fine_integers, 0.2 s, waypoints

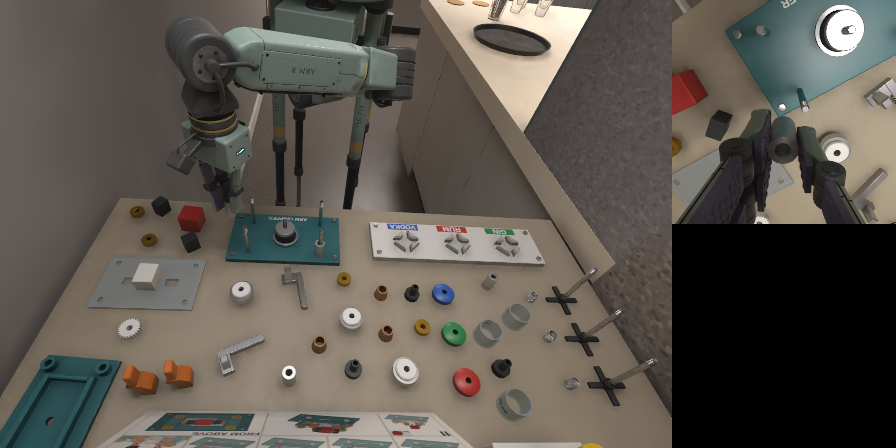R 734 -12 149, 0 0 -100, 29 96 0, 18. Base. Camera 1129 225 571, -68 -8 -73, -21 97 9
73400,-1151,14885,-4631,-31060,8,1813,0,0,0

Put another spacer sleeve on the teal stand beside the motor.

73432,121,14685,-4633,-31068,29,1240,3,0,0
